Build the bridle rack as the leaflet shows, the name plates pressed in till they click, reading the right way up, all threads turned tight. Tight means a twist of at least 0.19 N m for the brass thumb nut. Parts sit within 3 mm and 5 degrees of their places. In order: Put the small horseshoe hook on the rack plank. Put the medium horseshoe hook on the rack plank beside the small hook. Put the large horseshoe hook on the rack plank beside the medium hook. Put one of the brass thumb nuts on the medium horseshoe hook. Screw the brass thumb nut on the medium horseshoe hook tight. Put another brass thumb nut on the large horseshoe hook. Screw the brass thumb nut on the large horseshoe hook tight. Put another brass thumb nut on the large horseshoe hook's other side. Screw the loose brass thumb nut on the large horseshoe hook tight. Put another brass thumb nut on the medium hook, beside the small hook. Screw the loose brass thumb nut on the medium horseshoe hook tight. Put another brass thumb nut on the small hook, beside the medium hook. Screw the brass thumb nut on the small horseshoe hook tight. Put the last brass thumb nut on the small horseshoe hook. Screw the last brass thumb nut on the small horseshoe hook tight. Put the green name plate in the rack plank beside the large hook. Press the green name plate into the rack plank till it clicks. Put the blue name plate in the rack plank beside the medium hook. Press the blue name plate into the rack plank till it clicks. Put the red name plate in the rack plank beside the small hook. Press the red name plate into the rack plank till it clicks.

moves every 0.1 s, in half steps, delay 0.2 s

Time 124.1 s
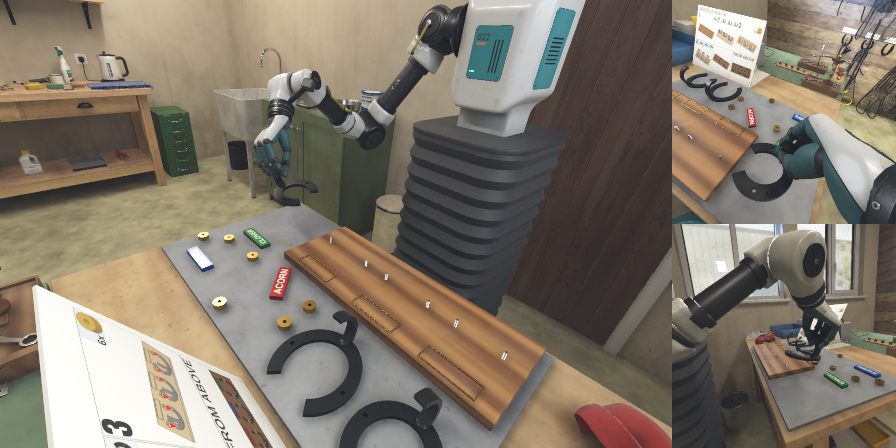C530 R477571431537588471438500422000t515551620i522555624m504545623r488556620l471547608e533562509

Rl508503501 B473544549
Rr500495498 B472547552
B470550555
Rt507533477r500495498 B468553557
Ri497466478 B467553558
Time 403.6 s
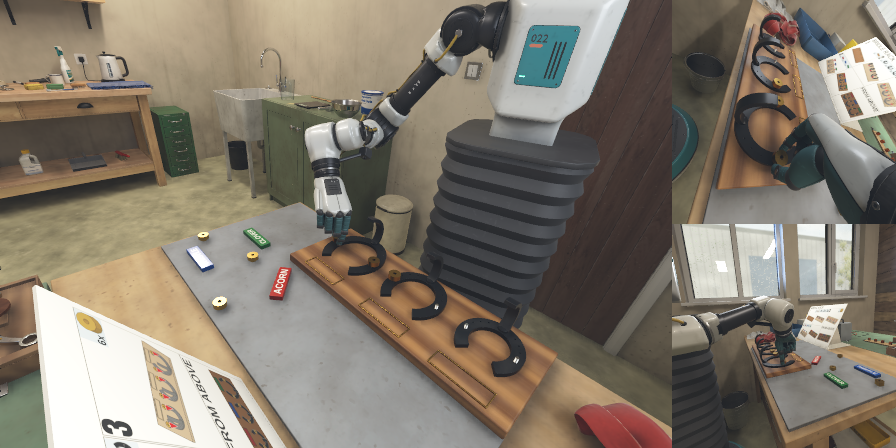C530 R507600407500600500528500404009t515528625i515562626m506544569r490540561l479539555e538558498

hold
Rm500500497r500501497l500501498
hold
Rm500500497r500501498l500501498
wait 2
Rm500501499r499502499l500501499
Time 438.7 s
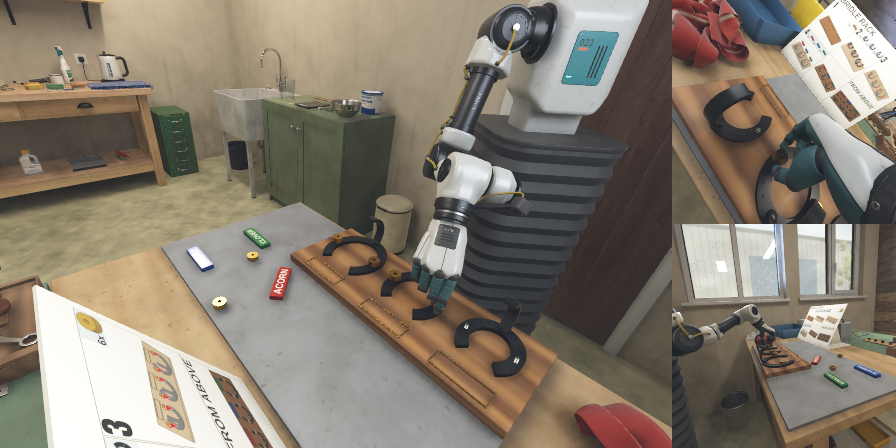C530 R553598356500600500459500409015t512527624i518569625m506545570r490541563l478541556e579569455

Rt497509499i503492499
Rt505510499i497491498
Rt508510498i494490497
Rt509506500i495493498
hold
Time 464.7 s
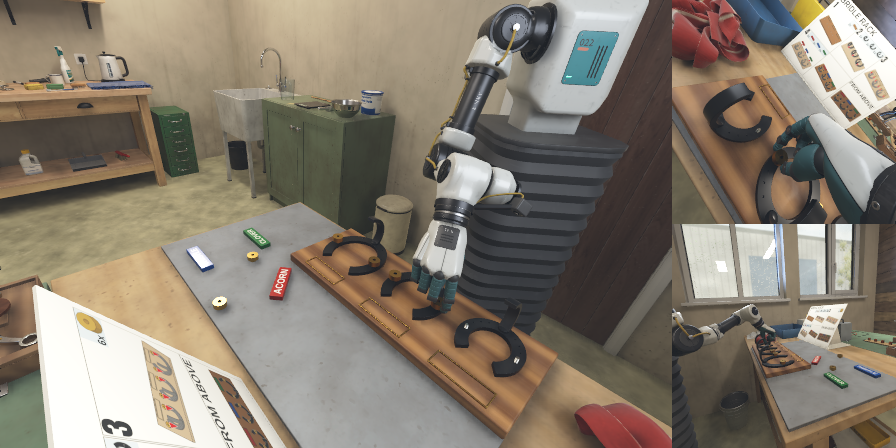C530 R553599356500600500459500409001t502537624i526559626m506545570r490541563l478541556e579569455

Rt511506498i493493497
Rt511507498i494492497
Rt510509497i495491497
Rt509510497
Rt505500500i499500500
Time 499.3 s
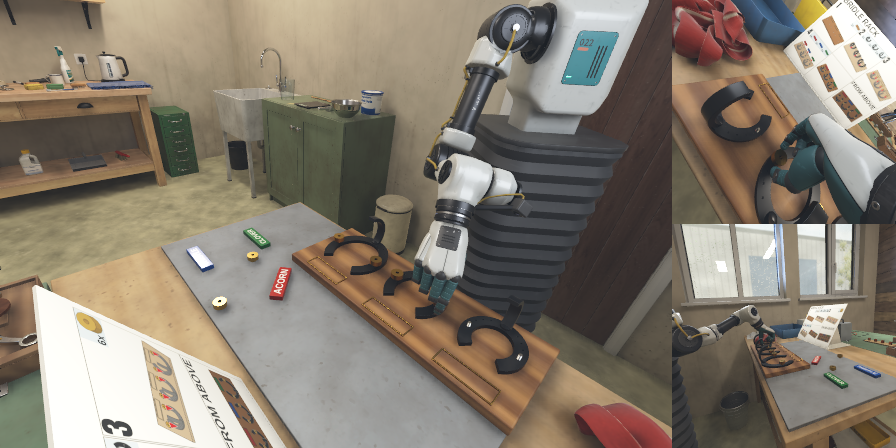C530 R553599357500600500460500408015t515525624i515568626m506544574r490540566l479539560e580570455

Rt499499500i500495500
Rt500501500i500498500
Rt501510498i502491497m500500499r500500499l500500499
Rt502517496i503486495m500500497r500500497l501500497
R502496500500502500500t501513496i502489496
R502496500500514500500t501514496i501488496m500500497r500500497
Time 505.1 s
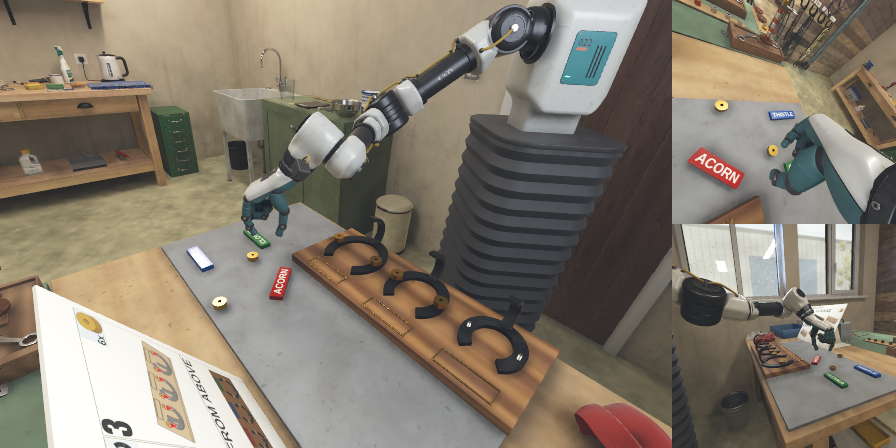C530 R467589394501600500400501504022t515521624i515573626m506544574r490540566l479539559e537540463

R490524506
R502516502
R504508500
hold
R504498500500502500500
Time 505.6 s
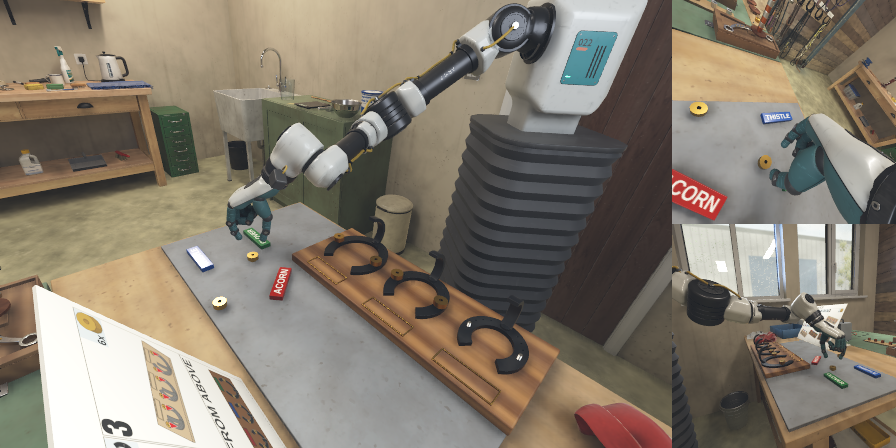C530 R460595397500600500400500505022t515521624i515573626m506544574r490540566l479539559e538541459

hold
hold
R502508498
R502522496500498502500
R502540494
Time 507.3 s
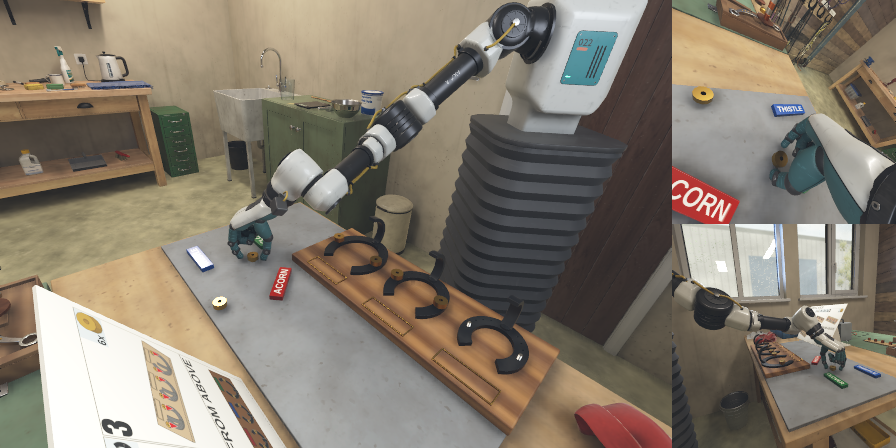C530 R460606396500600500400500505022t515521624i515573626m506544574r490540566l479539559e543545451

R504494502
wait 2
R504496502
hold
Rt500504500i500495500
hold
Rt500504500i500494500
Rt500504500i500494500
Ri500494500
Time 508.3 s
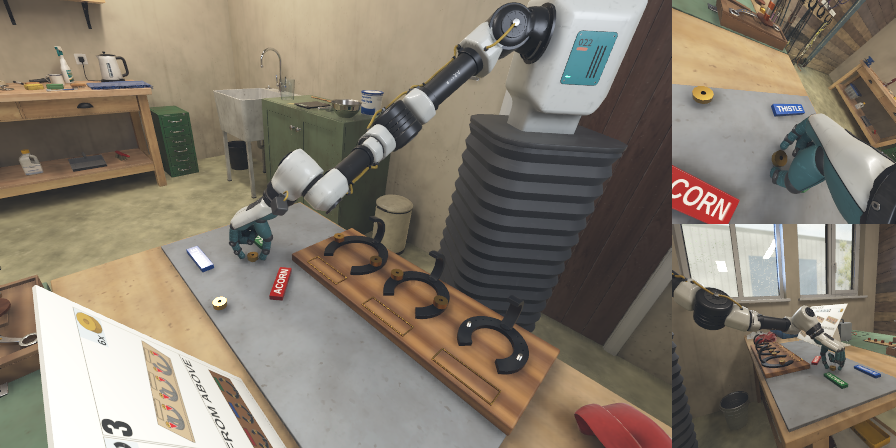C530 R460606396500600500400500505017t515524624i515569626m506544574r490540566l479539559e543545452

Rt500504500i500494500
Rt500504500i500494500
Rt500499500i500498499
Rt500506498i501492497r500500499
Rt501513496i502487495m500500497r500500497l500500497
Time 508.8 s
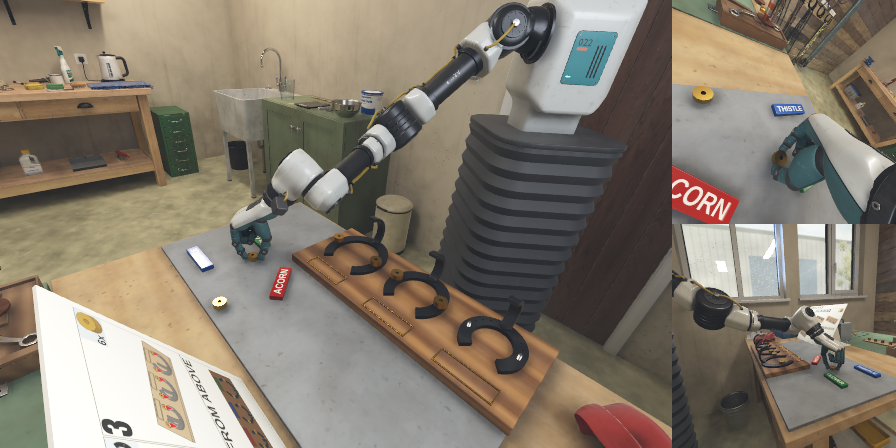C530 R460606396500600500400500505011t515528625i515563626m506544574r490540566l479539559e543545452

Rt502519495i503484495l501500497
Rr500500497
R504484502m500500497r500500497l501501498
R504462502t501516495i501483494m500500497l500500498
R520448493500488500500i501483494m500500497r500500497l500500498
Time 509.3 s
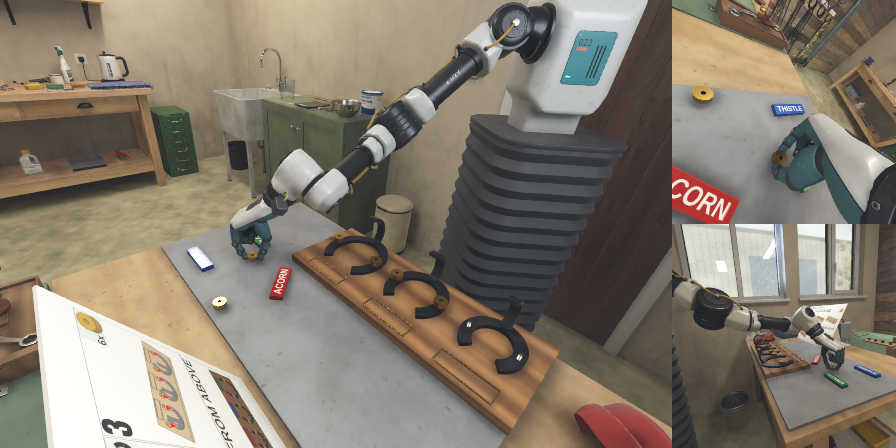C530 R460606396500600500400500505009t515529624i517562626m506544571r490540563l479539557e543545452

R551452476500470500500m500500497r500500497l500500498
R584464464502452500500
R608474453500438500500t502516495m500500497r500501497l500501498
R623478446500428500500
R631484438500422498500m500500497l500501498
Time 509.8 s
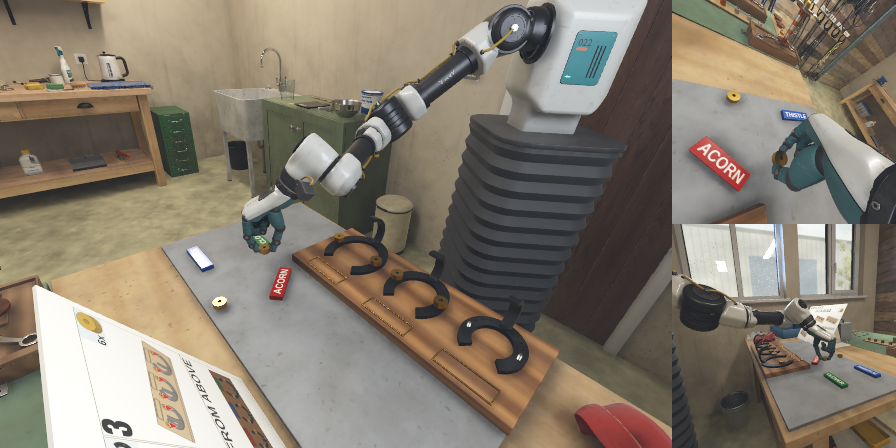C530 R470598391499600500401499485009t515529624i515561625m506544567r490540559l479540553e540544462

R631484436500420498500
R631484436500420498500m500501498r500501499l500501499
R631484436500420498500
R631484436500420498500
R631484436500420498500r499502499
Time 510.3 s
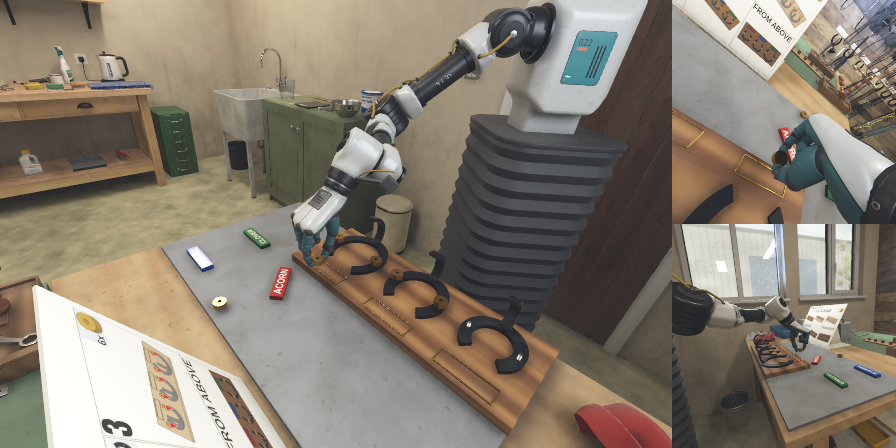C530 R497595379499600501425500434009t515529624i515561625m506545563r490541557l478541551e539545473

R633484434498420498500
R631484436498422498500
R631484436500422498500
R631484438500422500500
R629486438500422500500
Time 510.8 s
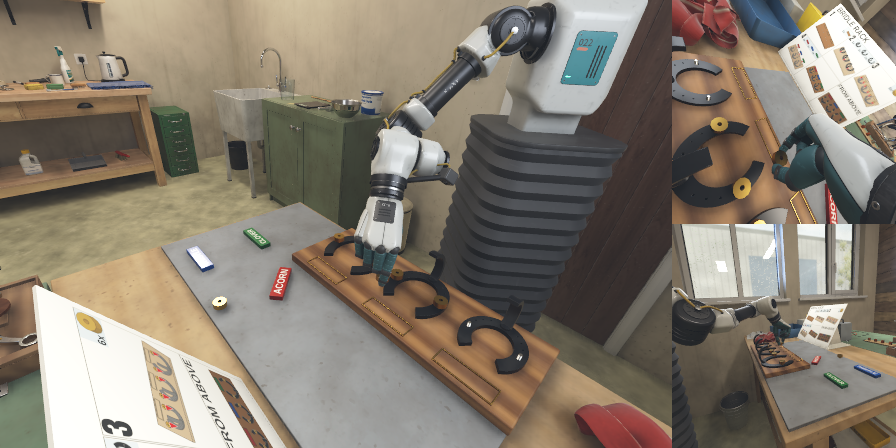C530 R531592363500600501485500401009t515529624i515561625m506545563r490543556l478542551e548553466

R621490442500426500500
R603496451500438498500
R582506462498450498500
R553516477498468500500
R533522488500480500500
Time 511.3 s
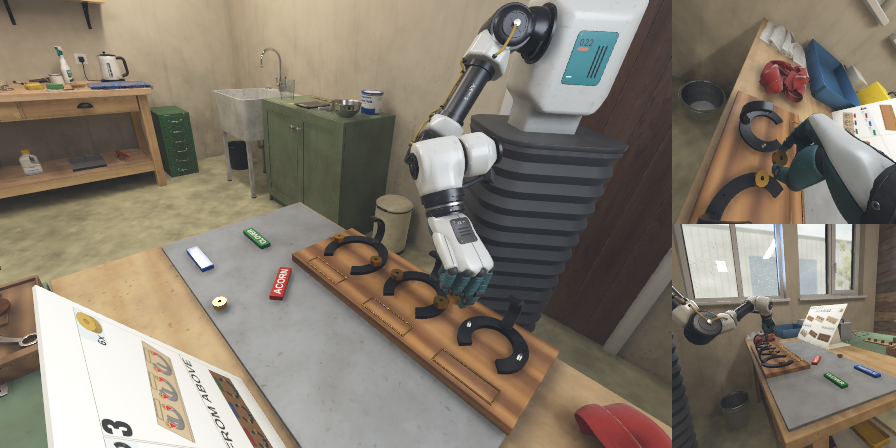C530 R558590349500600501542501409009t515529624i515561625m506545563r489543556l478542551e564560446

R516522497
R506514500
R502508502
hold
hold
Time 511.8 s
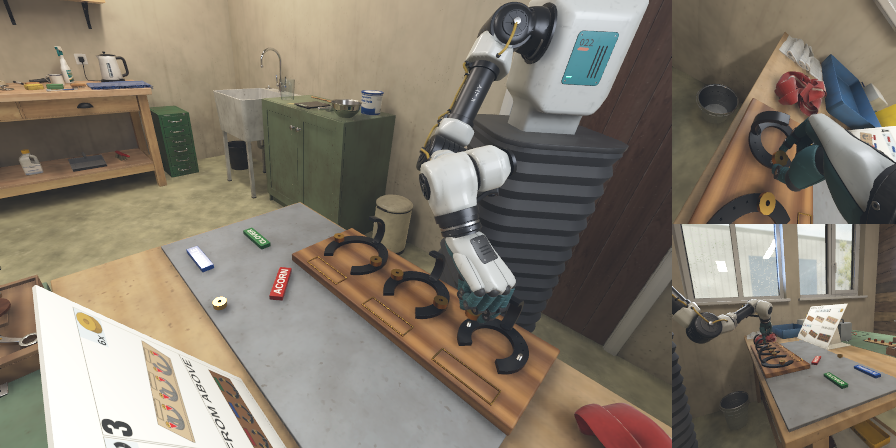C530 R564595346500600501553501415009t515529624i515561625m506545563r489543556l478542551e571561440

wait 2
R502498500
R500500500
R500502500
R502502502
R502504502
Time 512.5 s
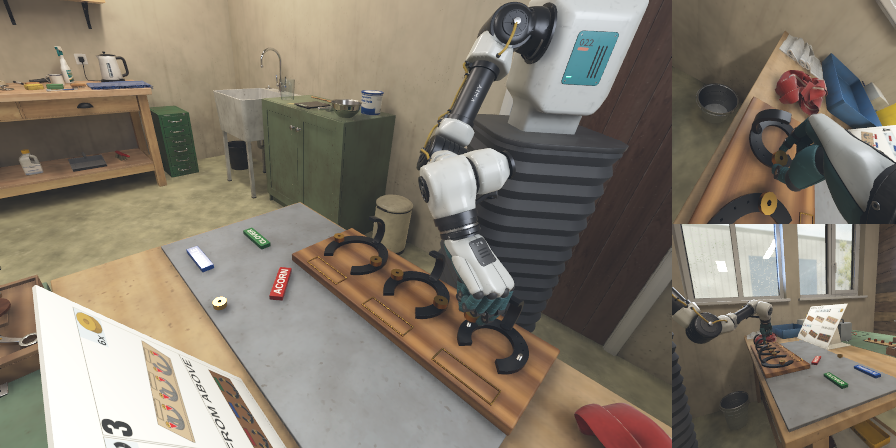C530 R564596346500600501553501415009t515529624i515561625m506545563r489543556l478542551e571561440

R504504502
R502504502498502500500
R502504502498508500500
R502502502500520500500
R502498502500530500500
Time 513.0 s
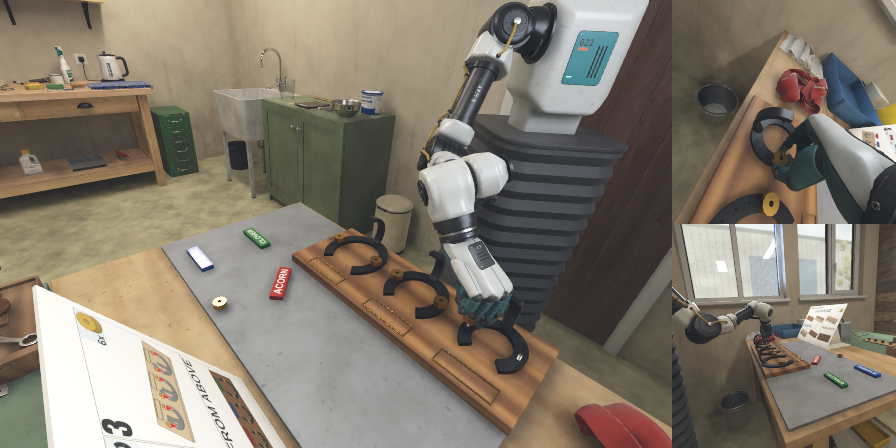C530 R564598346500600500552500415009t515529624i515561625m506545563r489543556l478542551e571561441

R502496502500532502500
R502496502500528502500
R502496502500520500500
R502496502500512500500
hold
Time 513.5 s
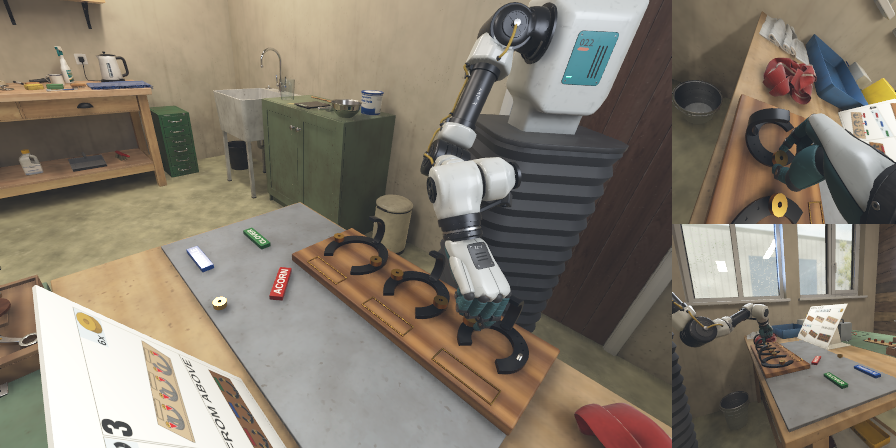C530 R564598346500600500532500405009t514529624i515562626m506545563r489543556l478542551e574564444

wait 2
Rt501504499i501496499m500500501r500500501l500500501
Rt500496500i500504500m500500502r500499502l500499502
Rt498496500i501504500m500500503r500499502
Rt493498500i506502500r500499502l501499502
Rt488502500i511498500m500500502r500500502
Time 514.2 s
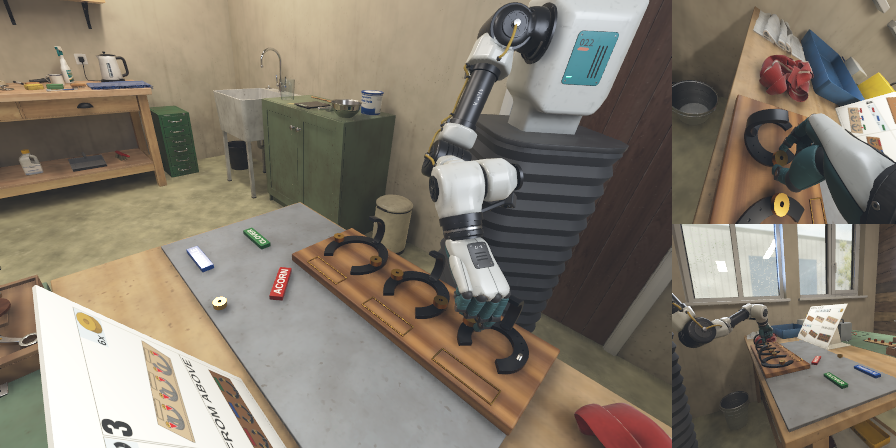C530 R564598346500600500529500404012t514527624i516564626m506545564r490543557l478541552e575564444

Rt487506500i513494500m500500502l501500502
Rt491508500i509493500
Rt498508500i502492499m500500502r500500501
Rt505510499i496490498
Rt509510499i494490497r500500501l500500501
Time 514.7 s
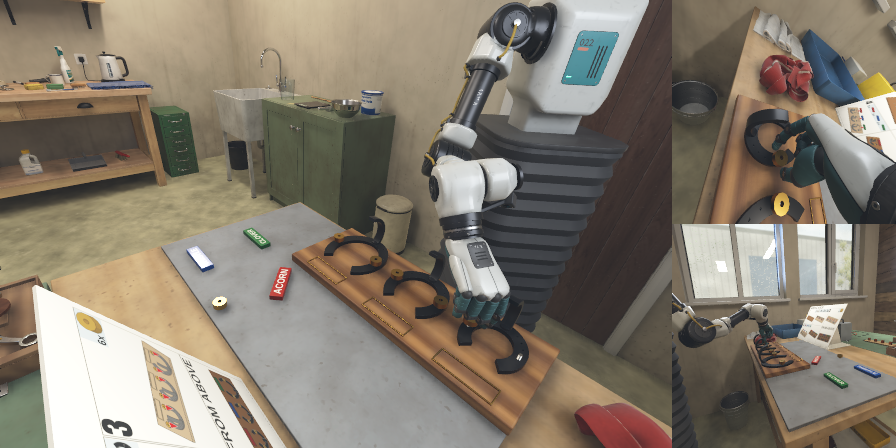C530 R564598346500600500529500404007t500530624i530560626m506545567r490542559l478541554e575564444

Rt509505500i495493498
hold
Rt509505499i495494497
Rt510505498i495494497m500500501
Rt511506498i494494497
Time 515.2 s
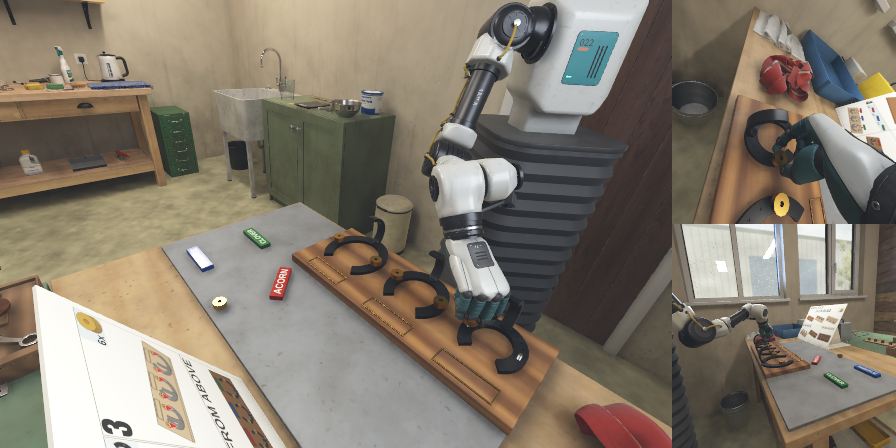C530 R564598346500600500529500404002t502534624i527557626m506545568r490542561l478541555e575564444

Rt511507498i494493497
Rt511508498i495492497r500500501
Rt510509497i496491497
Ri497490497
Rt504499500i497501500
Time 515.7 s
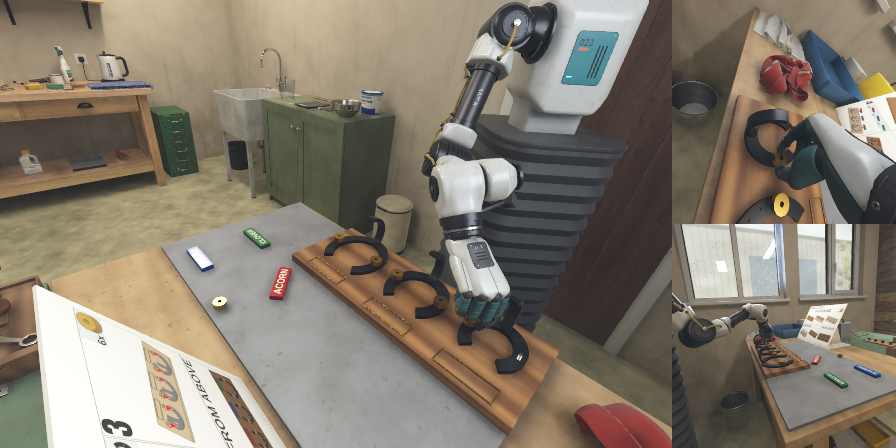C530 R564598346500600500529500404009t510529624i519562626m506545569r490542561l478541556e575564444

Rt502497500i499503500
Rt500496500i500504500
Rt496498499i504502499
Rt490501500i509499500
Rt487506500i513495500
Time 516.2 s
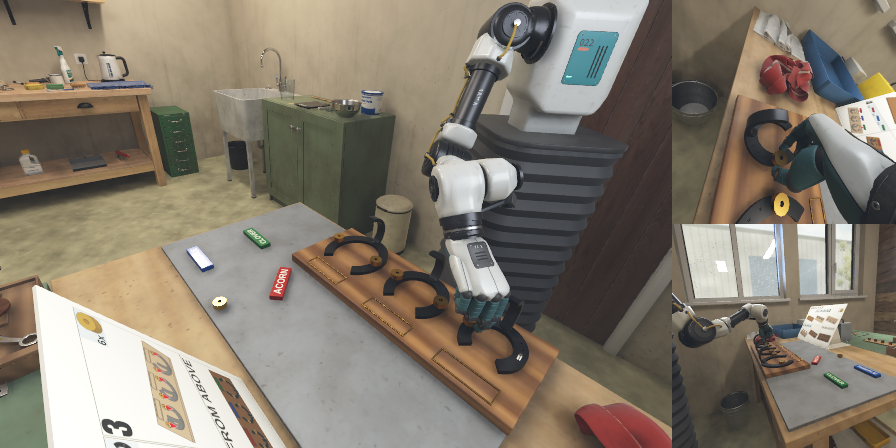C530 R564598346500600500529500404015t514525624i516565626m506545569r490542562l478541556e575564444

Rt488507500i511493500
Rt496508500i505492499
Rt503509499i498491498
Rt508510499i494490497
Rt509506500i494492498
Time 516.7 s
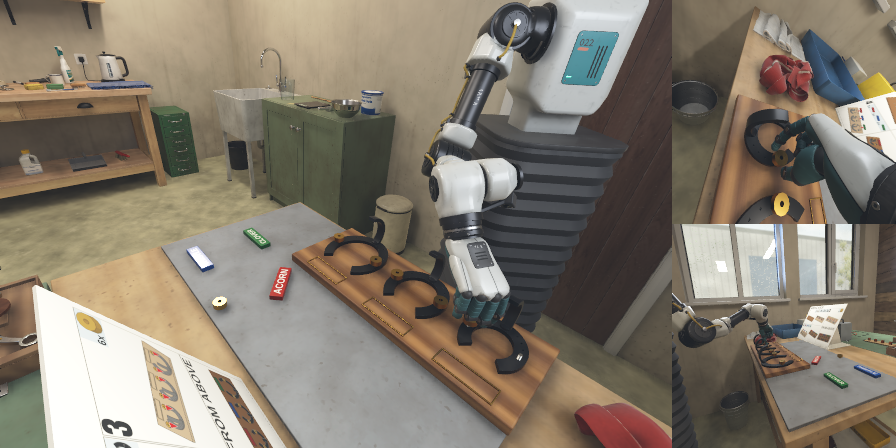C530 R564598346500600500529500404004t500533624i530558625m506545569r490542562l478541556e575564444

Ri495493498
Rt509506499
Rt509506498i495493497
Rt511506498i495493497
Rt511506498i494493497
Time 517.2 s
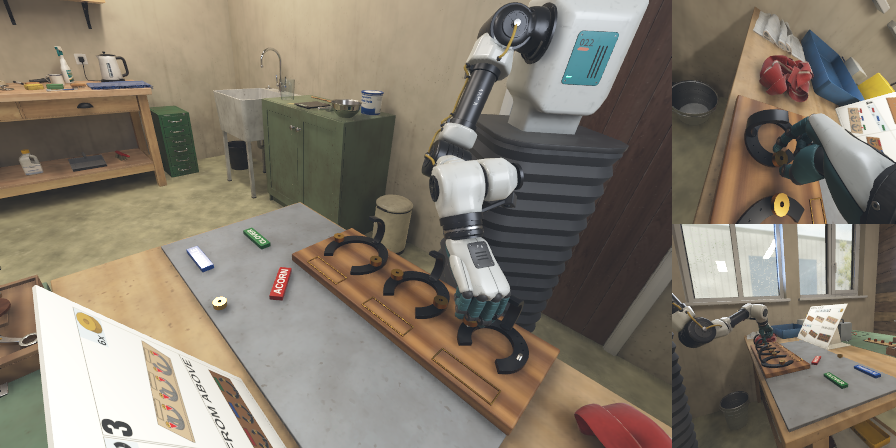C530 R564598346500600500529500404003t503533624i526557626m506545569r490542562l478541556e575564444

Rt511508498i494492497
Rt511509498i495492497
Ri496491496
Rt504501499i497500499
Rt503498499i499502499
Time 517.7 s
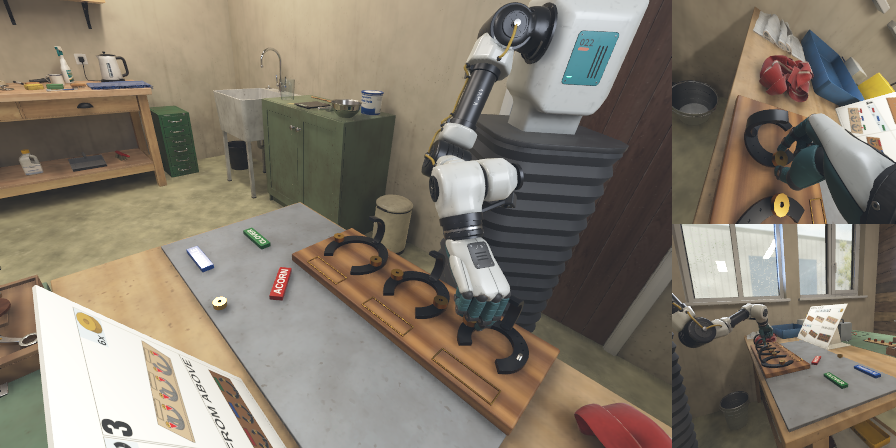C530 R564598346500600500529500404010t511529625i517562626m506545569r490542562l478541556e575564444

Rt501496499i500504500
Rt498497500i502503500
Rt492499500i507500500
Rt488504500i512496500
Rt487507500i512493500
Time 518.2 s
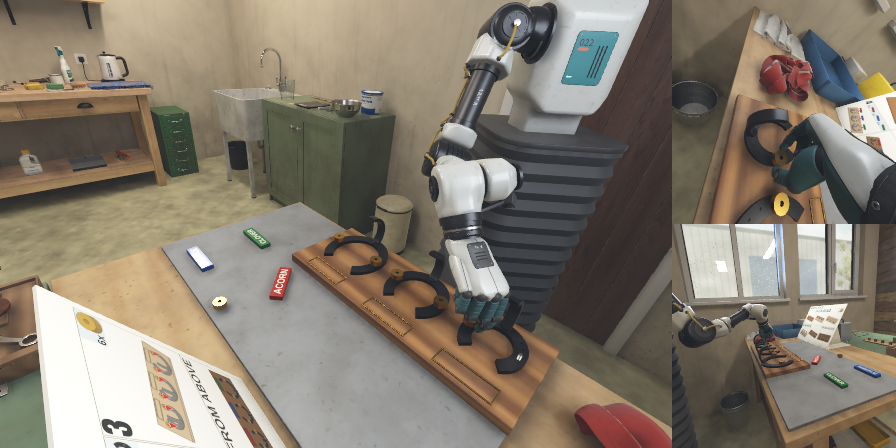C530 R564598346500600500529500404016t513525624i517566626m506545569r490542562l478541556e575564444

Rt492508500i507493500
Rt500509500i501492499
Rt507510499i496490498
Rt509510499i494490497
Rt509506500i495492498
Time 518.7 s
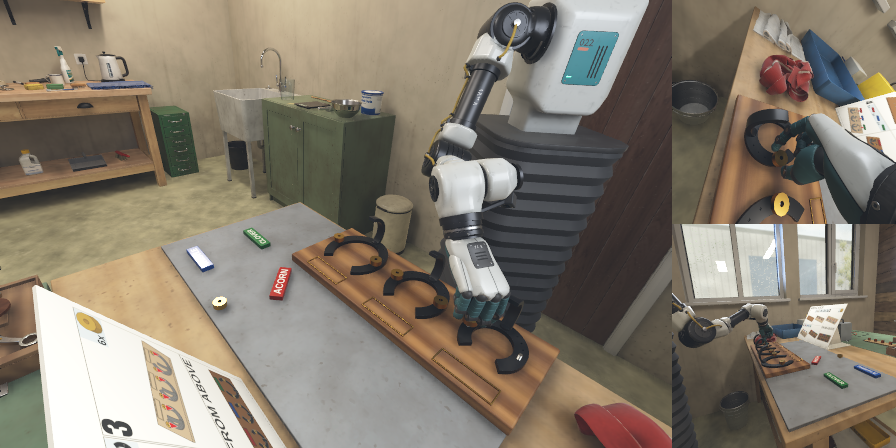C530 R564598346500600500529500404002t500534624i529557626m506545569r490542562l478541556e575564444

Rt509505499i495493497
Rt509505499i495493497
Rt510506499i494493497
Rt511506498i494493497
Rt511507498i494493497
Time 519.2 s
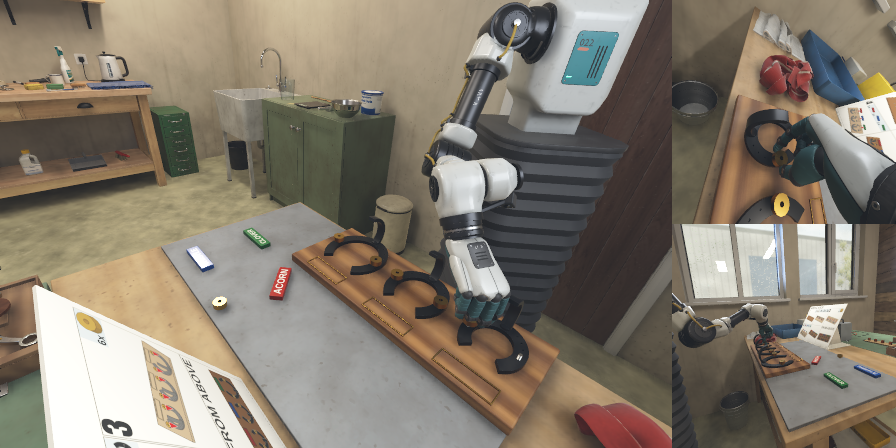C530 R564598346500600500529500404003t503533624i526558626m506545569r490542562l478541556e575564444

Rt511509497
Rt510510497i496491496
Ri498490497
Rt504499500i498501500
Rt502496500i500504500
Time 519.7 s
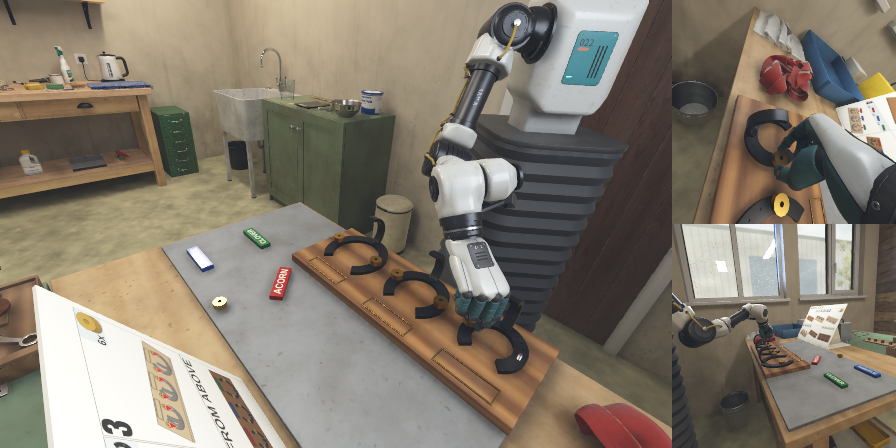C530 R564598346500600500529500404010t512529624i517562626m506545569r490542562l478541556e575564444

Rt500496499
Rt495498499i505501499
Rt489502500i510498500
Rt486506500i512494500
Rt490508500i510493500
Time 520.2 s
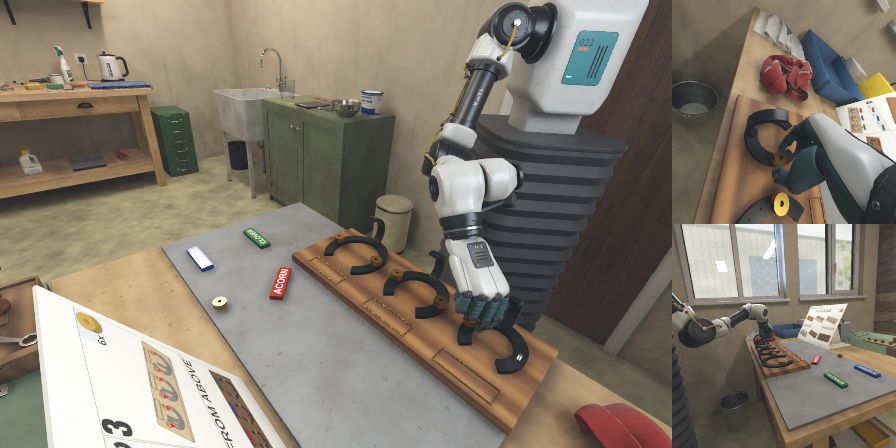C530 R564598346500600500529500404015t511525623i519565626m506545569r490542562l478541556e575564444

Rt497508500i503492499
Rt504509500i497491498
Rt508510499i494490497
Rt509506500i495492498
hold
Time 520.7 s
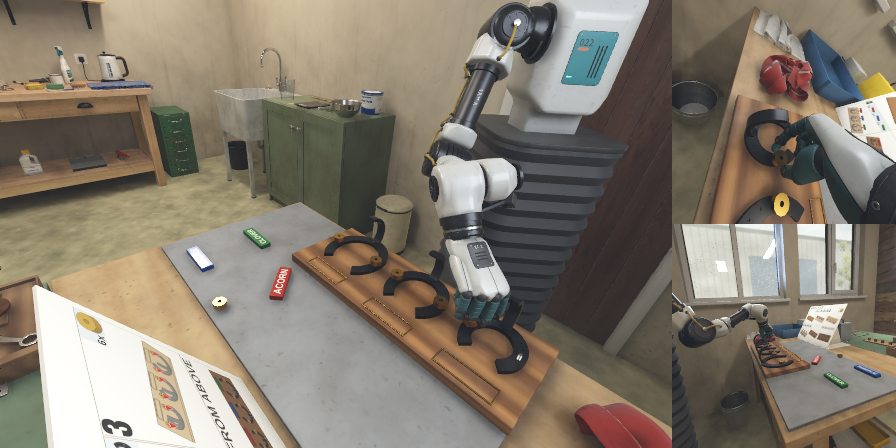C530 R564598346500600500529500404002t501534624i528557625m506545569r490542562l478541556e575564444

Rt509506499i495493497
R502498502t510506499i495493497
Rt511506498i494494497
Rt511507498i494493497
Rt511508498i494492497
Rt511509497i495491496
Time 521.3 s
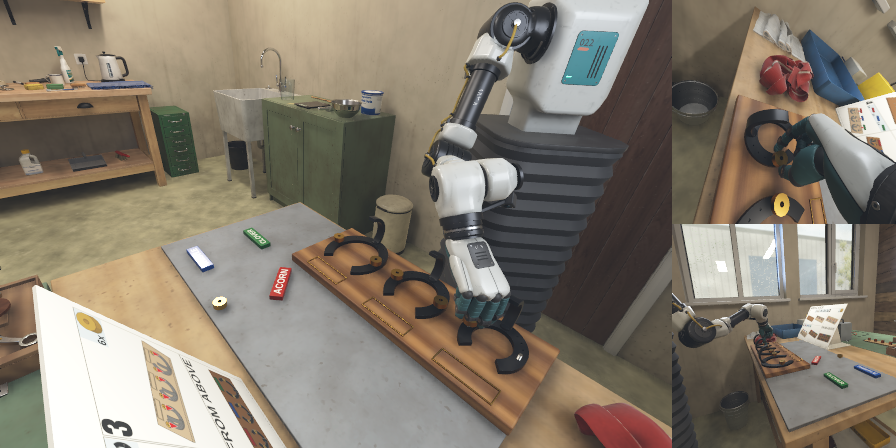C530 R564598346500600500529500404005t504532624i524559626m506545569r490542562l478541556e575564444

Ri497490497
Rt504500499i497500499
Rt502497500i499503500
Rt501496500i500504500
Rt498497500i503502500
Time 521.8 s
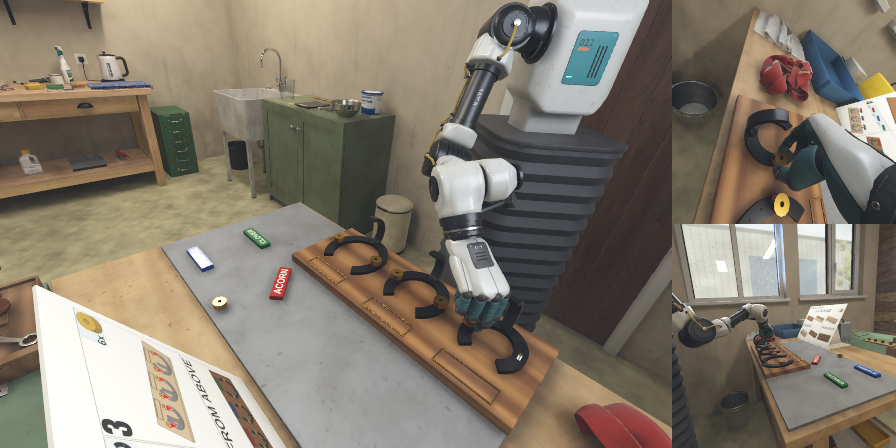C530 R564598346500600500529500404011t513528624i516563626m506545569r490542562l478541556e575564444

Rt492500500i509499500
Rt487505500i512495500
Rt487508500i512493500
Rt494508499i506493499
Rt502509499i499492498
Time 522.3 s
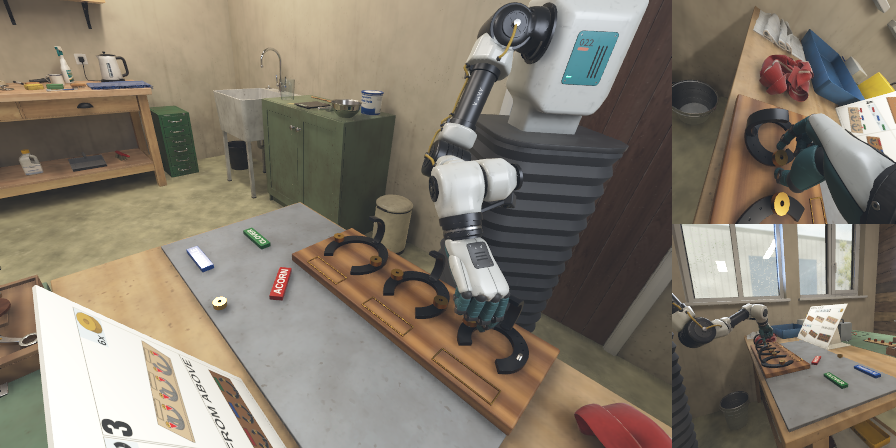C530 R564598346500600500529500404013t506526624i524564626m506545569r490542562l478541556e575564444

Rt507510499i494490497
Rt508509499i494490497
Rt508506500i495493498
Rt509505500
Rt510505499i495493497
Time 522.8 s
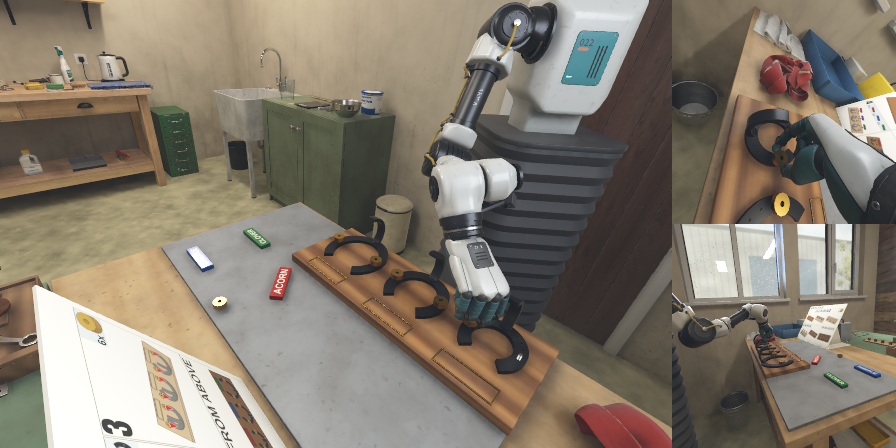C530 R564598346500600500529500404001t502535624i528557625m506545569r490542562l478541556e575564444

Rt510505498i494493497
Rt511506498i494493497
Rt511507498i494492497
Rt511509498i495491497
Rt510510497i496491497
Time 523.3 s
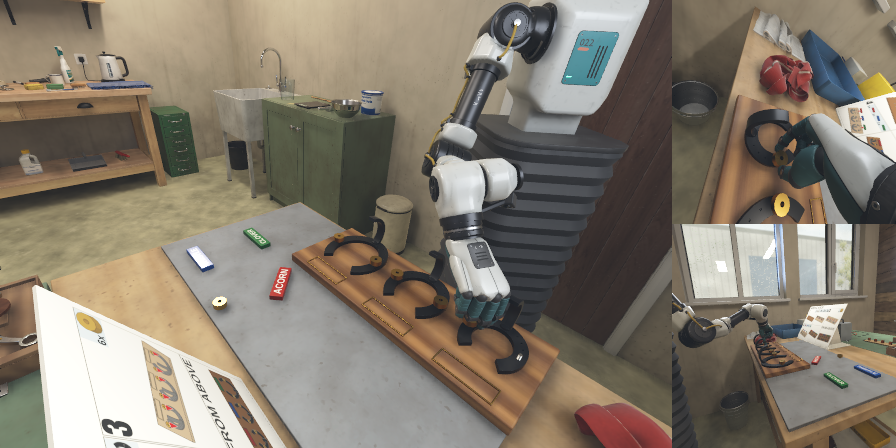C530 R564598346500600500529500404007t506531624i522560626m506545569r490542562l478541556e575564444

hold
Rt503499499i499501499
Rt501496499i500504499
Rt499496500i502503500
Rt493499500i506501500
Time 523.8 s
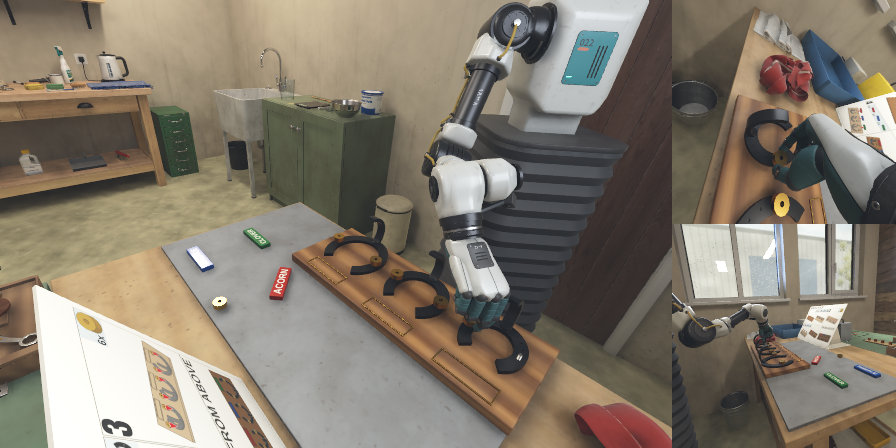C530 R564598346500600500529500404011t514528624i515563626m506545569r490542562l478541556e575564444

Rt488503500i511497500
Rt486507500i512494500
Rt491508500i509493500
Rt499508500i502492499
Rt506510499i496490498
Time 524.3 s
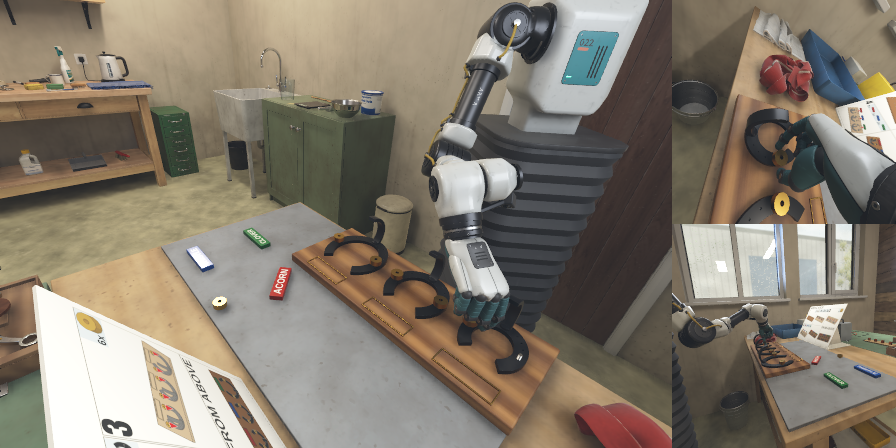C530 R564598346500600500529500404011t503528624i526563626m506545569r490542562l478541556e575564444

Rt509510499i494489497
Rt509506500i495492498
Ri495493498
Rt509506499i495493497
Rt510506499i494493497
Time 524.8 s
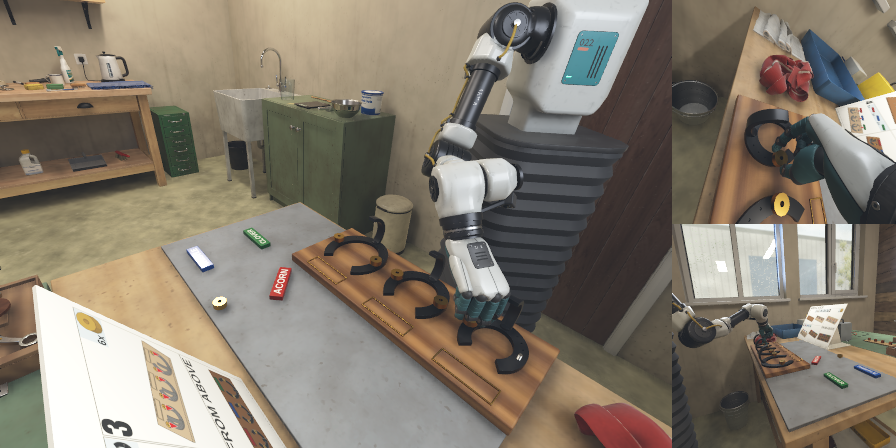C530 R564598346500600500529500404002t502534624i528557626m506545569r490542562l478541556e575564444

Rt511506498i494493497
Rt512507498i494493497
Rt511508497i494492496
Rt510509497
Rt509510497
